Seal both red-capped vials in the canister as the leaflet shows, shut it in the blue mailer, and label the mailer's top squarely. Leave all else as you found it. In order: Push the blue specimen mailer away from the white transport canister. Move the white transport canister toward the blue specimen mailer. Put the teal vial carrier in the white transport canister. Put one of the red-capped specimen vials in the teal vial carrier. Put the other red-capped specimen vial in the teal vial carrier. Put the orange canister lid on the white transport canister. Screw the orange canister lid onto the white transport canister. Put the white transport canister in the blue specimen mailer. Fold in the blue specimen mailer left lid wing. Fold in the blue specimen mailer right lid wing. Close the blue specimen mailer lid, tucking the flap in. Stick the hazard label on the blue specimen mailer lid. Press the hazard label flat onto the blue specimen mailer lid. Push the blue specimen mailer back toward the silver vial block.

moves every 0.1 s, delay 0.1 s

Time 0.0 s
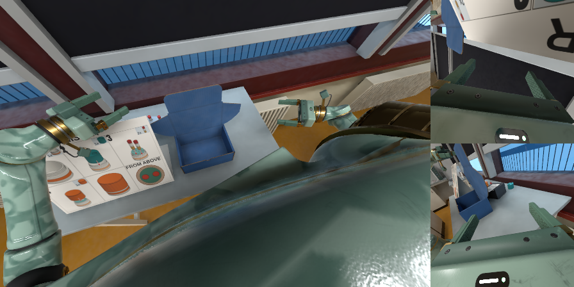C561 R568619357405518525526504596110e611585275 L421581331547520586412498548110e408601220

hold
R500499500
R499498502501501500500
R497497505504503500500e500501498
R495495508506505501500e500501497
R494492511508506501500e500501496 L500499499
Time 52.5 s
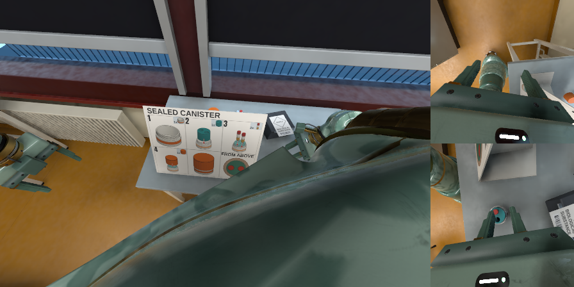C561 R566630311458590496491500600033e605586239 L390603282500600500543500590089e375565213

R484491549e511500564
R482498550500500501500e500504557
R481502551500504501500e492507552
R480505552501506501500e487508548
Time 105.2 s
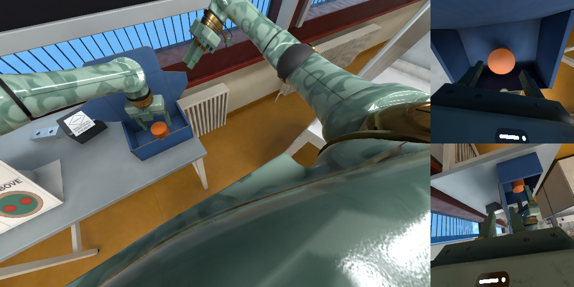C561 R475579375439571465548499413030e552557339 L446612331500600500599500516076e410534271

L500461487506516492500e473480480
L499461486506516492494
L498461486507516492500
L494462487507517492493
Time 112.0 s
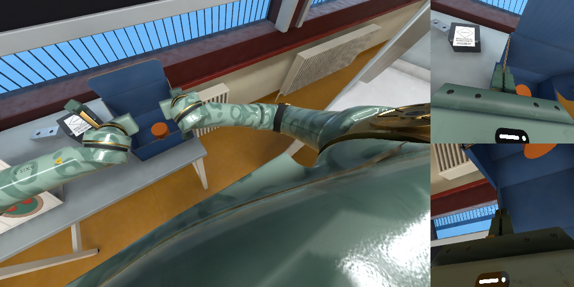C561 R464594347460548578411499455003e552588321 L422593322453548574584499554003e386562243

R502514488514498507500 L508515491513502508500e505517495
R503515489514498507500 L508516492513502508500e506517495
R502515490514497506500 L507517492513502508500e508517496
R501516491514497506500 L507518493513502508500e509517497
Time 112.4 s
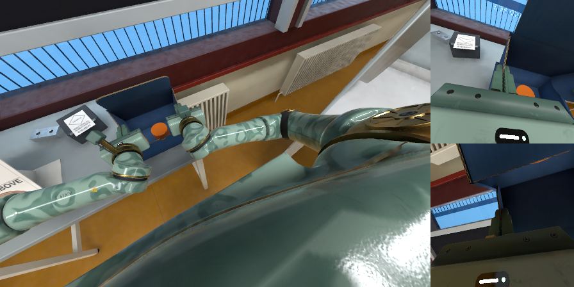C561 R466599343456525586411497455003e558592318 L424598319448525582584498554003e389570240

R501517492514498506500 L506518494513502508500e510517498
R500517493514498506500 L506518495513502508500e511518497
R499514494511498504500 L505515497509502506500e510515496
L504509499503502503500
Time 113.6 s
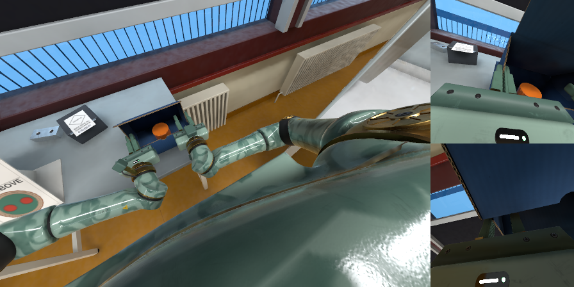C561 R467606340453499588412497453030e560595314 L426606316448497585585497552002e394581238

R509500485
R511500480e507505493
R512497481500500499504e508503495
R517484496495500494500e516493506
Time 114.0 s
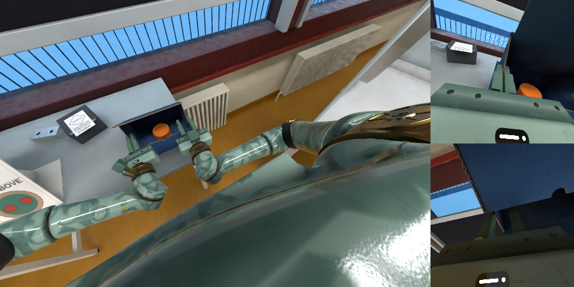C561 R471606334453499588412498453031e563596312 L426606316449498586586496551002e394580238

R520472512493499486500e521481516
R514477513504498472500e512478520
R505490505518496460500e498482519
R500498501525494453500e491485518
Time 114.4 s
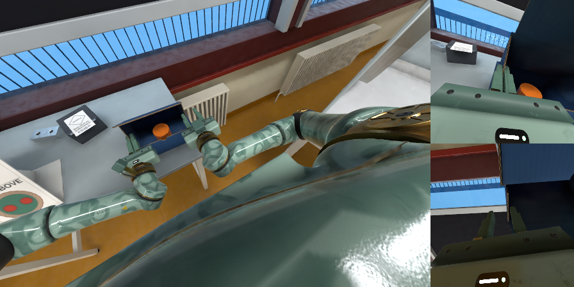C561 R477598336453512587416525451034e569590317 L426606316449498586586496551002e394580238

R499500500526494452500
R500500500526494452500e488484516
R500496502524494454504
R502481511511495466500
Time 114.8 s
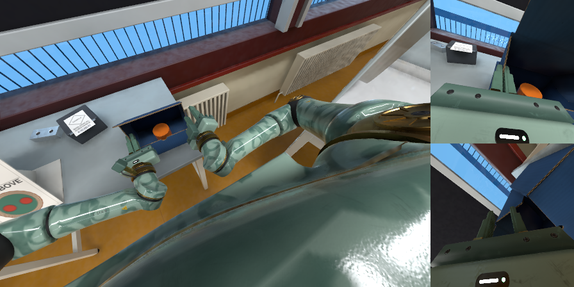C561 R477598336453512587462587468034e565584324 L426606316449497586586497551002e394580238

R504465519496497478506e506467520
R499456522488497484500e503463521
R492454521487497486504e493465519
R485455517487497486500e482467518
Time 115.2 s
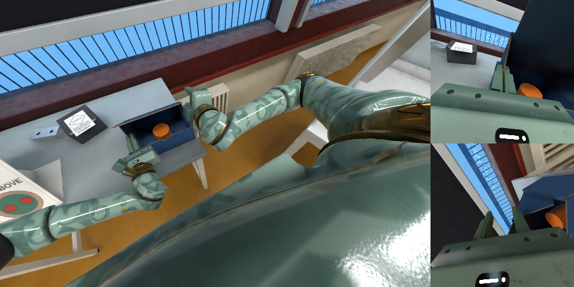C561 R477583344455532583495593462046e565571332 L426606316449497586586497551002e394580238

R478458512487497486504e471466516
R469467500487496486500e456470512
R461479486487495486500e444474506
R457494473487495486500
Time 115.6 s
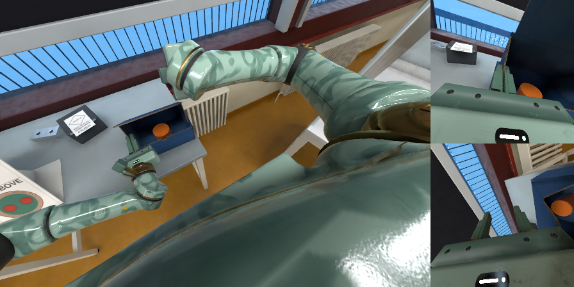C561 R466567347460555573516583447049e553557339 L426606316449497586586497551002e394580238

R458505464487495487500
R460512460486495487500
R464514462487495488500
R480513472492496493500
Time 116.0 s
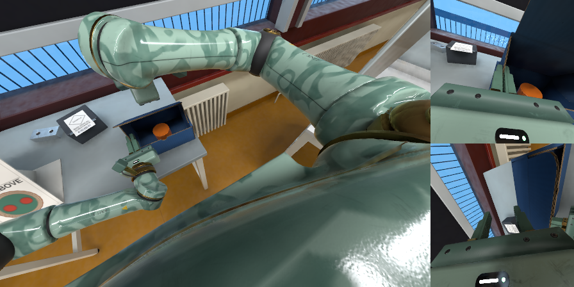C561 R449570332468575558535566434049e528549337 L426606316449497586586497551002e394580238

R498514482
R508515487
R509518487
R506521489e502515498
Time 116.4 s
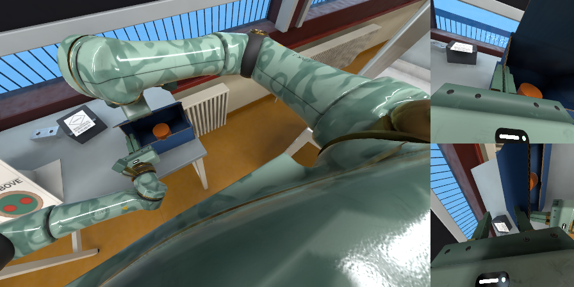C561 R447576324470579554539562432049e521548334 L426606316449497586586497551002e394580238

R504524492e503520497
R502527497499500499503e504523496
R500528502
R498525505
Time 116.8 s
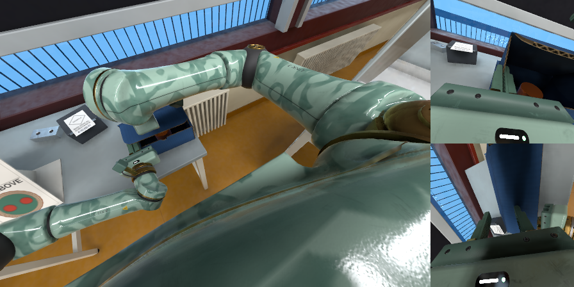C561 R449585322470579553539561432051e523555333 L426606316449497586586497551002e394580238

R498517505500500500500
R501500500
R504485494
R503485495
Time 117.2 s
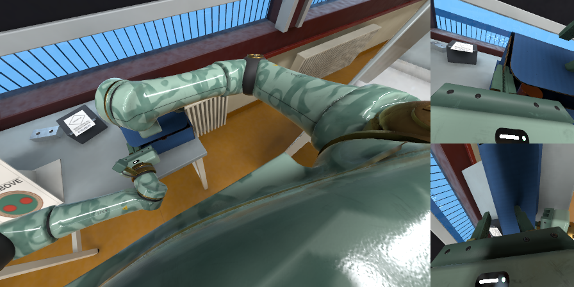C561 R449588322470579553539561432051e524559332 L426606316448498586586497551002e394580238

L500500499500500500528
hold
hold
hold
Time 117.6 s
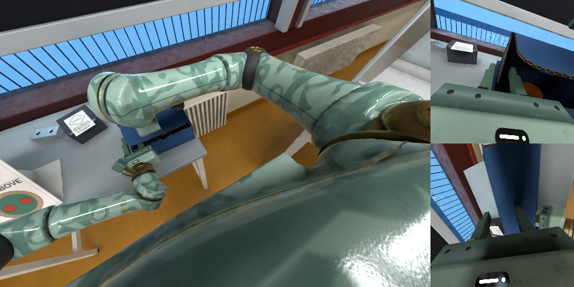C561 R449586321470579553540561431051e523556333 L426606316449498586586497551030e394580238

L501500499
L505500492
L509500485
L511499481
L511500480499500500493
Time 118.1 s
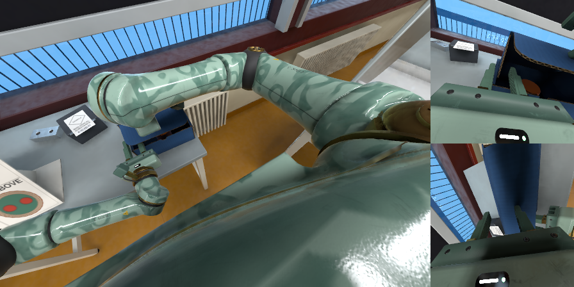C561 R449586321470579553540561431051e523556333 L429606312449499586586497551030e395582236

L501501484495505499500e488491492
L490501489491510499494e471469494
L483500492488513498500e466459489
L482500495488514497493e467458483
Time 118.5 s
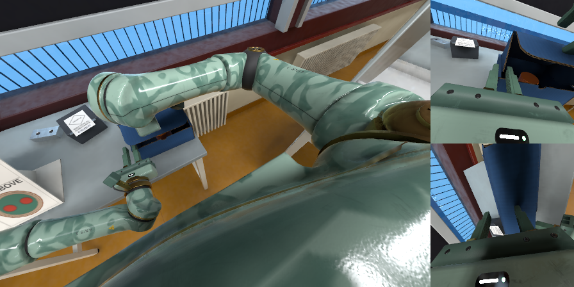C561 R449586321470579553539561431051e523556333 L428607306457507590590501543017e390579232

L483499501488514498500e471455485
L484499506488514498497e476456486
L487498512488514498500e481460487
L491498515488515498495e486465488
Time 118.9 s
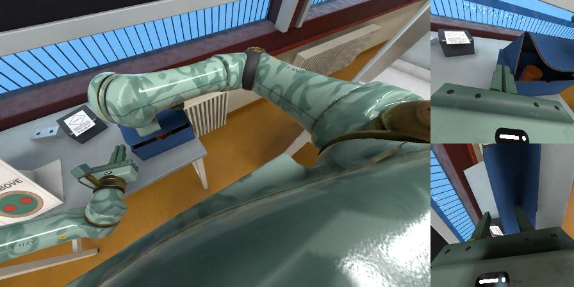C561 R449586321470579553539561431051e523556333 L421607307477525594597503523004e377560226

L495499518489515497500e491470492
L499501518489515497500e494474497
L505505516489516498500e498478505
L510509513490515498500
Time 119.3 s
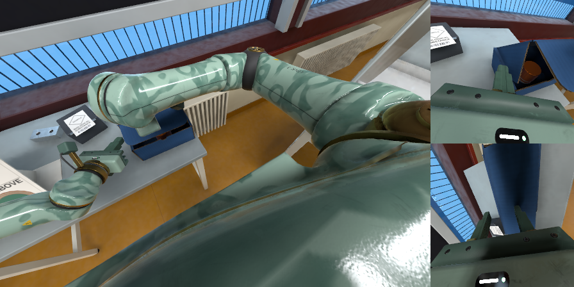C561 R449586321470579553539561431051e523556333 L419607315498540592600502501000e373548223

R500499500 L508510508493509498500
L503510502497503499500
L501510499
L501511499
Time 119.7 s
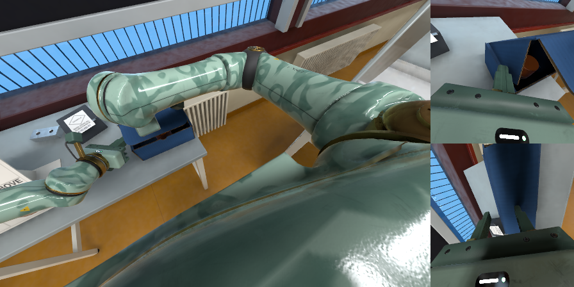C561 R449585321470579553539561432051e523556333 L421610318509546588599500489000e374544226

L501512499
hold
hold
R499509502500500500493 L500510499
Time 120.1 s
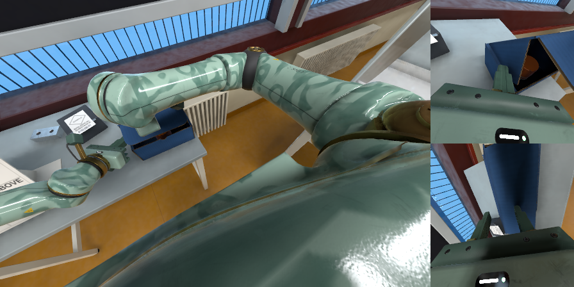C561 R449585322470579553539561432051e523556334 L421610318509544589599501489000e373546226

R498517504 L500509499
R496518508500500500507
R494515511500500500507 L501508499
R493512512
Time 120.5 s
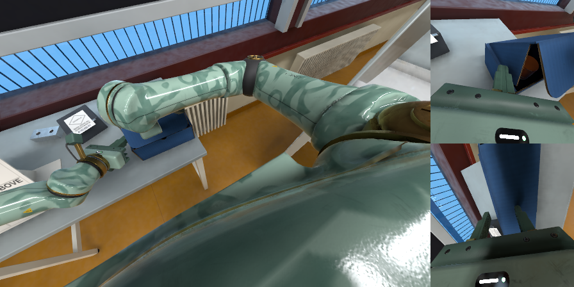C561 R448591323470579553540561431052e524560333 L421610318509545589599500489000e373546226

R493511512
R494511511
R496510509e503510497
R497507506
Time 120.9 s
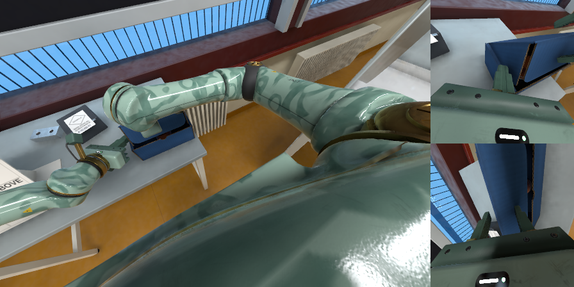C561 R446596327470579553540561431052e524564332 L421610318509545589599500490000e373545226

hold
hold
hold
R500505501
R501510500501500500505
